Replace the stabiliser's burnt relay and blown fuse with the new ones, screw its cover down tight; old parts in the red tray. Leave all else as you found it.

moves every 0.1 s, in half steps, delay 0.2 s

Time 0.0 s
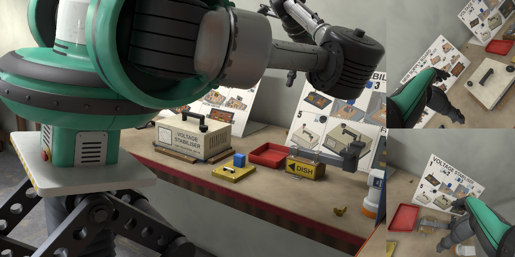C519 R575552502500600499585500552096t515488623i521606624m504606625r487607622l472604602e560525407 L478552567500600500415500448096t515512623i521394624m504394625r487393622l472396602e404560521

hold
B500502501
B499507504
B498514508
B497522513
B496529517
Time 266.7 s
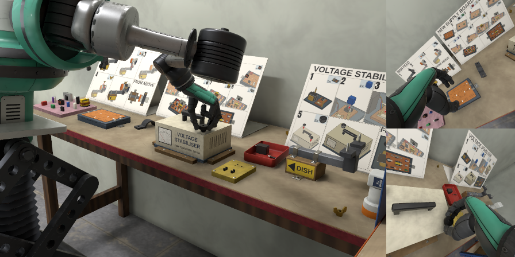C519 R510591526500600500598500520021t514528625i524564626m507564626r490542556l478542551e513528442 L415559602500600500437500423043t515482624i524424626m506424625r490460566l478461560e314516581

R500500497500394500500t500495500i500506500m500507499r500500503l501498502
R500500497500392500500t501497500m500505499r500499504l501498503
R500500497502398499500i500503500r500497505l501498506
R502498499503408500500m499500500r500499505
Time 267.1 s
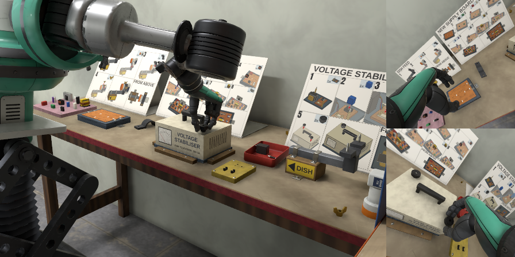C519 R509591526499600499567501574030t514524625i524569626m507569626r490542558l478541552e511524428 L415559602500600500437500423043t515482624i524424626m506424625r490460566l478461560e314516580

R502498499501418502500m500499500r500499504l500499503
R503498500501422502500r500501503l500500502
R503500500501422502500r500500502l500500502
R503498500503422500500r500500502e510498525
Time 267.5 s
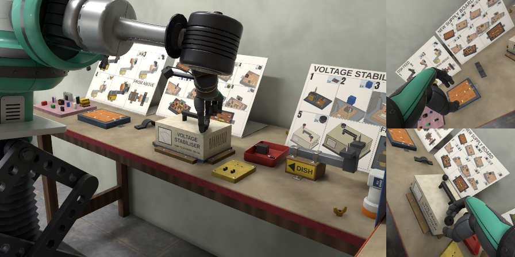C519 R509591525500600499510501600032t515523624i524570626m506570625r490540564l479539557e508520421 L415559602500600500437500423043t515482624i524424626m506424625r490460566l478461560e314516580

R500498500500418500500
R501498502500406500500
R498500501501394502500
R498500501501386502500
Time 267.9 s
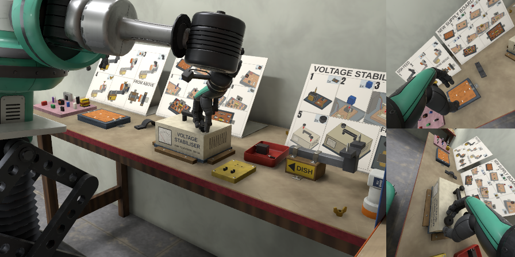C519 R510591525500600500455501589032t515523624i524570626m507570625r490540566l479539559e510520425 L415559602500600500437500423043t515482624i524424626m506424625r490460566l478461560e314516581

R498500501500382500500e515516600
R500500500499382498500
R500498500499382498500
R500500500497382500500e494504602
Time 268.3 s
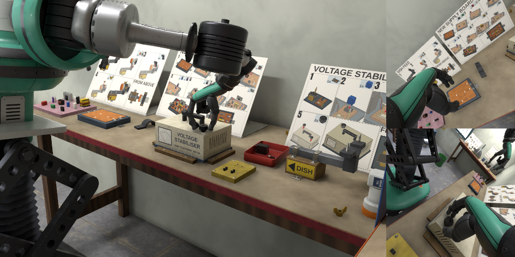C519 R510591526500600501404499530032t515523624i524570626m507570625r490540566l479539559e514524442 L415559602500600500437500423043t515482624i524424626m506424625r490460566l478461560e314516581

R500500500496388498500
R502500499498408497500
R500498500498432497500
R502498499499464498500
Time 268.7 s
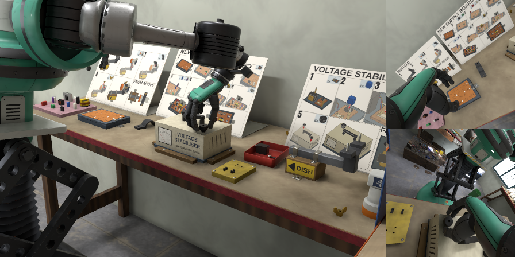C519 R509591526499600501412499452032t515523624i524570626m507570625r490540566l479539559e513525462 L415559602500600500437500423043t515482624i524424626m506424625r490460566l478461560e314516581

hold
hold
R500502500499500498500
Rt500504500i499495500m500497500
R500500500499502498500t500505500i499493500m500495500
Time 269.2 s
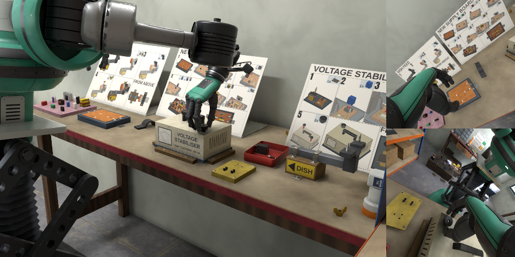C519 R510591526499600501425500434032t515523624i524570626m507570625r490540566l479539559e512525467 L415559602500600500437500423043t515482624i524424626m506424625r490460566l478461560e314516581

R500500500500506500500t500505500i500493499m500495500
R500500500500508500500t500505500i500493499m500495500
R500500497500512500500t500500499i500498500m500495500
R500498497500524500500m500495500e503494488
